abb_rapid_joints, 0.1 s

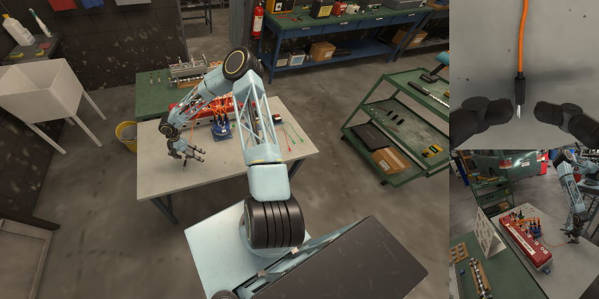R joints 23 67 50 105 113 -53 3, 658 126 62, -10 -6 -99, -50 -86 11, 20, tips 0 -23 158, 30 124 157, 0 20 160, -30 124 157. Torso joints 631. Base. Camera 5 170 973, 53 -27 -81, -45 -89 0
MoveAbsJ [23.4,67.3,49.6,104.5,112.6,-53.4,3.1], vmax, fine, tool0;
g_MoveTo 20.4;
Set_thumb [0.0,-23.2,157.6];
Set_index [30.3,124.4,157.3];
Set_middle [0.0,20.4,159.6];
Set_ring [-30.3,124.3,157.2];
Set_torso [631.4];
Set_base [0.0,0.0,0.0];

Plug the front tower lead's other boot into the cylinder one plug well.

MoveAbsJ [22.8,69.3,48.2,103.2,111.0,-52.4,2.8], vmax, fine, tool0;
Set_thumb [0.0,-23.1,157.6];
Set_index [30.3,123.9,157.5];
Set_middle [0.0,20.0,159.5];
Set_ring [-30.3,124.4,157.2];
